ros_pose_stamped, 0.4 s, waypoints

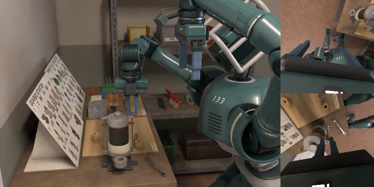R 390 -57 209, 0 0 -100, -98 19 0, 17. L 263 187 417, 0 0 -100, 0 -100 0, 110. Base. Camera 502 987 625, -13 -94 -32, -99 14 -1
right_pose: {position: {x: 0.3903, y: -0.0574, z: 0.2085}, orientation: {x: -0.638, y: 0.770, z: 0.001, w: 0.000}}
right_gripper: {position: 0.0172}
left_pose: {position: {x: 0.2628, y: 0.1875, z: 0.4167}, orientation: {x: 1.000, y: 0.000, z: 0.000, w: 0.002}}
left_gripper: {position: 0.1100}
base: {forward: 0.0000, left: 0.0000, turn_left: 0.000}

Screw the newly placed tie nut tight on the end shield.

right_pose: {position: {x: 0.3911, y: -0.0571, z: 0.2086}, orientation: {x: -0.901, y: 0.434, z: 0.000, w: 0.000}}
left_pose: {position: {x: 0.2629, y: 0.1872, z: 0.4171}, orientation: {x: 1.000, y: 0.000, z: 0.000, w: 0.002}}
base: {forward: -0.0002, left: -0.0001, turn_left: 0.000}
